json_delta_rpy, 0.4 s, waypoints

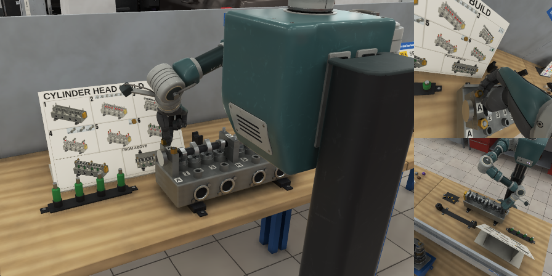R 504 46 172, 0 1 -100, 85 -53 0, 0, tips 7 42 121, 23 60 125, 6 53 123, -10 40 62, -21 40 56. Base. Camera -426 442 640, 79 -45 -42, -48 -88 3

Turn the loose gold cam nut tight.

{"arm": {"position": {"x": -0.3, "y": 5.5, "z": -1.2}, "rotation": {"roll": -0.1, "pitch": 0.4, "yaw": -50.6}, "thumb": {"thumb_x": 8.9, "thumb_y": 14.0, "thumb_z": -4.9}, "index": {"index_x": -1.6, "index_y": -10.1, "index_z": -3.7}, "middle": {"middle_x": -0.9, "middle_y": -7.2, "middle_z": -2.5}, "ring": {"ring_x": 0.0, "ring_y": 0.9, "ring_z": -4.3}, "little": {"little_x": -0.3, "little_y": 0.8, "little_z": -3.0}}, "base": {"forward": -0.2, "left": 0.0, "turn_left": 0.0}}
